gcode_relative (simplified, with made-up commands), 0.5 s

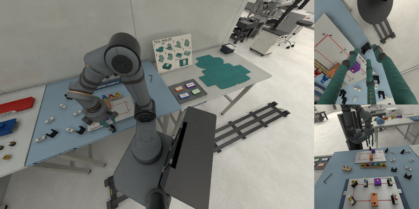R 335 -38 75, 1 0 -100, -80 60 -1, 52. Base. Camera -32 101 665, 22 -54 -81, -92 -38 0

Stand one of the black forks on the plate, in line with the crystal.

G91 G1 X-1.6 Y1.5 Z-31.7 A0.5 B0.2 C0.1 S43.6
